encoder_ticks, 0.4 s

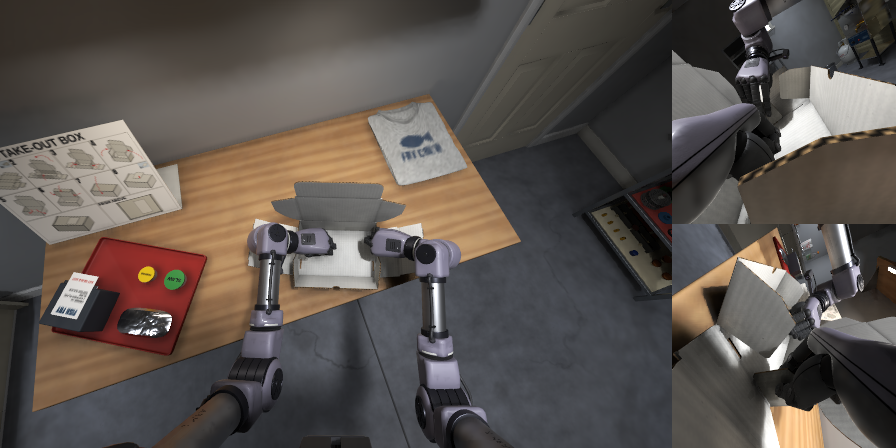R joints -2 -2 106 46 -77 -102, 461 -121 44, 53 16 -83, -6 99 15, 0, tips 13 40 123, 21 52 126, 5 52 124, -12 43 55, -28 40 51. L joints 7 -10 89 46 -88 -83, 431 27 10, 5 -33 -94, -9 94 -33, 3, tips 15 -24 107, 22 -42 64, 5 -44 74, -11 -40 67, -27 -37 60. Torso joints 601. Base. Head 0 69. Camera 217 0 808, 37 0 -93, 0 -100 0
2023,2029,3257,2576,1172,883,0,13,40,123,21,52,126,5,52,124,-12,43,55,-28,40,51,2123,1931,3059,2567,1052,1103,3,15,-24,107,22,-42,64,5,-44,74,-11,-40,67,-27,-37,60,601,0,0,2048,2048,2829

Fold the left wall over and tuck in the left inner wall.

2020,2029,3250,2576,1173,881,0,18,65,112,20,35,119,5,40,118,-12,42,56,-27,39,51,2112,1962,3173,2652,956,1175,9,15,-18,108,21,-41,64,5,-43,74,-11,-40,67,-27,-37,59,600,0,0,2048,2050,2829
